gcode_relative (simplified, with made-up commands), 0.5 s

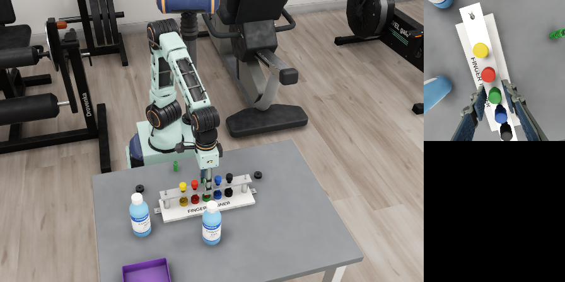R 408 73 986, 0 0 -100, -100 0 0, 36. Base. Camera 1325 -162 2034, -72 20 -67, 26 97 1

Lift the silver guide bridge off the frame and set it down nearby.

G91 G1 X-1.2 Y0.2 Z28.5 A0.0 B0.0 C0.0 S27.1
